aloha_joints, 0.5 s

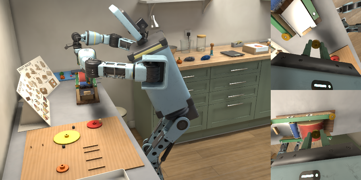R joints 125 41 -92 61 -85 99 -2, 614 -375 1067, 0 0 -100, 37 -93 0, 29. L joints 117 -3 -86 74 -88 95 -45, 481 -85 1006, 0 1 -100, -84 54 0, 27. Torso joints 434. Base. Camera 86 1694 1620, 4 -93 -36, -100 -3 -4
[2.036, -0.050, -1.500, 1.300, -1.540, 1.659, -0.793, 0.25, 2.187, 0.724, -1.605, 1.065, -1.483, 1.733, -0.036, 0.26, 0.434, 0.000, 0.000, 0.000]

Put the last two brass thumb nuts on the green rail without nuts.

[2.035, -0.042, -1.498, 1.315, -1.543, 1.653, -0.786, 0.01, 2.189, 0.722, -1.606, 1.066, -1.483, 1.735, -0.034, 0.01, 0.434, -0.001, 0.001, -0.172]
